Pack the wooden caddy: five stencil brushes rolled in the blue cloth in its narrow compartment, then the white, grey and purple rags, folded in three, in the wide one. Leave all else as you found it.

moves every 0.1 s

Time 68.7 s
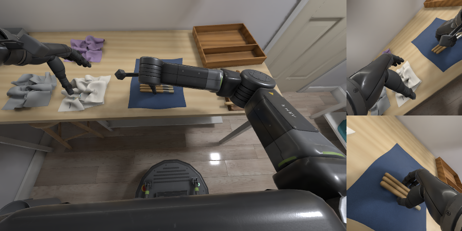C564 R481616343500600500496500600044t515517625i521577625m504576625r488576622l472578610e561575308 L425578321500600500488500401096t515512623i521394624m504394625r487393622l472396602e367546243 E497554

hold
hold
hold
Rt500501500i501499501
Ri501498501
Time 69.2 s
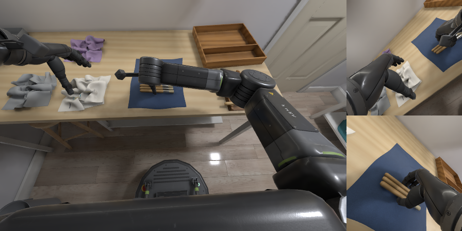C564 R481616343500600500496500600044t515517625i521577626m504576625r488576622l472578610e561575308 L425577321500600500488500401096t515512623i521394624m504394625r487393622l472396602e367546243 E497554

hold
hold
Ri500499499
hold
hold
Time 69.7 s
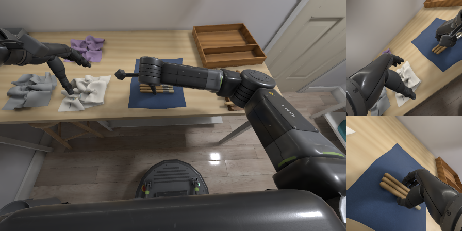C564 R481616343500600500496500600044t515517625i522576625m504576625r488576622l472578610e561575308 L425577321500600500488500401096t515512623i521394624m504394625r487393622l472396602e367546243 E497554

Ri499499500
Rt500502500
hold
hold
R501499499500498500500t500502499
